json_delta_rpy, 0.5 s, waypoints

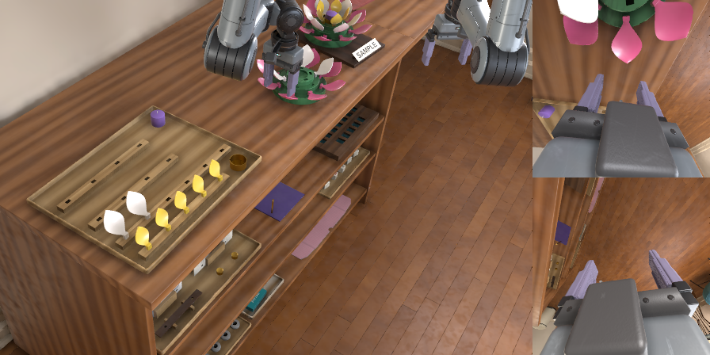R 273 -296 176, 0 0 -100, 0 -100 0, 94. L 267 150 108, -2 1 -100, -66 -75 0, 61. Base. Camera -1084 437 1071, 71 -14 -69, -14 -99 6

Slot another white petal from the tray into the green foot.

{"right": {"position": {"x": 0.2, "y": -0.4, "z": 0.2}, "rotation": {"roll": -0.1, "pitch": 0.0, "yaw": 0.0}}, "left": {"position": {"x": -131.6, "y": 143.6, "z": -6.8}, "rotation": {"roll": 1.1, "pitch": 1.2, "yaw": 34.6}}, "base": {"forward": -0.1, "left": 0.0, "turn_left": 0.0}}
